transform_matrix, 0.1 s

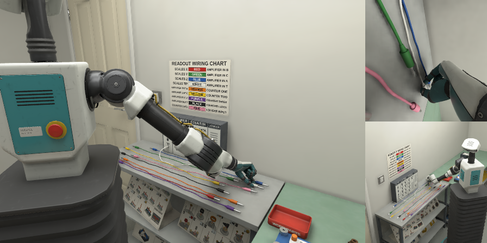R 184 -742 13, -50 -48 -73, 68 -73 2, 0, tips 14 37 124, 15 60 126, 7 44 72, -10 41 63, -21 39 57. Base. Camera -671 -257 595, 95 -17 -28, -18 -98 -2
matrix: 0.541 0.679 -0.496 0.184 0.484 -0.734 -0.477 -0.742 -0.688 0.018 -0.726 0.013; gripper: 0.000; thumb: 0.014 0.037 0.124; index: 0.015 0.060 0.126; middle: 0.007 0.044 0.072; ring: -0.010 0.041 0.063; little: -0.021 0.039 0.057
base: 0.000 0.000 0.000

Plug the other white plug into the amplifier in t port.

matrix: 0.542 0.677 -0.498 0.183 0.486 -0.735 -0.472 -0.741 -0.686 0.014 -0.727 0.011; thumb: 0.016 0.053 0.118; index: 0.018 0.043 0.119; middle: 0.007 0.044 0.069; ring: -0.010 0.041 0.060; little: -0.020 0.040 0.055
